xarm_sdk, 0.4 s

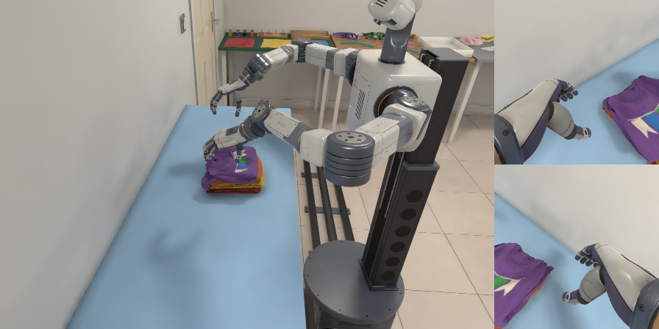R 576 -202 217, 16 20 -97, 97 13 19, 75, tips 15 2 124, 21 92 125, 4 92 125, -13 93 121, -27 93 108. L 575 123 216, 16 -20 -97, -97 12 -19, 77, tips 15 -1 124, 21 -93 125, 4 -92 125, -13 -93 122, -27 -93 108. Base. Camera 527 1089 816, -2 -84 -55, -100 2 1
right.set_servo_cartesian([576.2, -202.3, 217.2, 168.8, -10.3, 99.5])
right.set_gripper_position(665)
right.move_thumb(14.9, 1.9, 124.0)
right.move_index(21.2, 92.0, 125.0)
right.move_middle(3.5, 91.9, 125.2)
right.move_ring(-13.0, 92.7, 121.4)
right.move_little(-27.5, 92.5, 108.0)
left.set_servo_cartesian([575.3, 123.4, 215.7, -169.0, -10.2, -99.1])
left.set_gripper_position(678)
left.move_thumb(14.7, -1.0, 124.3)
left.move_index(21.3, -92.9, 125.2)
left.move_middle(3.7, -92.3, 125.1)
left.move_ring(-12.6, -93.4, 121.6)
left.move_little(-27.3, -93.0, 107.8)
base.move(0.0, 0.0, 0.0)

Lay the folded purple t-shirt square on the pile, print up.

right.set_servo_cartesian([547.1, -235.0, 226.3, 168.4, -8.1, 97.8])
right.set_gripper_position(793)
right.move_thumb(14.8, -5.8, 124.0)
right.move_index(21.2, 99.3, 125.0)
right.move_middle(3.5, 99.1, 125.3)
right.move_ring(-12.0, 98.9, 121.5)
right.move_little(-28.3, 99.6, 104.9)
left.set_servo_cartesian([548.9, 154.5, 224.9, -168.7, -7.9, -97.8])
left.set_gripper_position(814)
left.move_thumb(15.1, 7.4, 124.3)
left.move_index(21.3, -101.0, 125.2)
left.move_middle(3.7, -100.7, 125.1)
left.move_ring(-12.6, -101.7, 121.6)
left.move_little(-27.5, -100.5, 104.4)
base.move(0.0, -0.1, 0.0)
